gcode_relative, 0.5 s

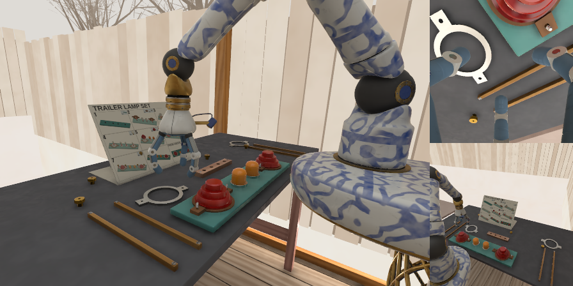R 470 245 117, 1 1 -100, -41 91 0, 77, tips 0 -47 147, 40 23 147, -40 23 147. Base. Camera 86 665 319, 53 -82 -23, -83 -55 3

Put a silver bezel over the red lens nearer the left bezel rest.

G91 G1 X64.3 Y-21.2 Z-38.5 A-0.2 B0.6 C-6.2 S99.8
M100 (thumb) 0.0 -5.4 0.0
M100 (index) 4.5 3.1 0.0
M100 (middle) -5.2 3.1 0.1
